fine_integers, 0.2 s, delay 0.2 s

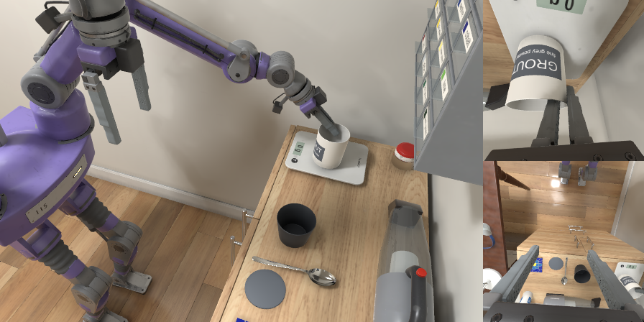R 406 -79 1178, 0 0 -100, 0 100 0, 80. L 715 354 906, 66 16 -73, -25 97 -2, 10. Camera 725 -440 1527, -24 67 -70, 94 34 0
40645,-7904,117767,4,31411,1,8000,71548,35404,90578,-3101,23746,963,1011

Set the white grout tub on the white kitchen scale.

40629,-7911,117768,5,31412,-1,8000,71546,35414,89881,-3091,23773,958,2411
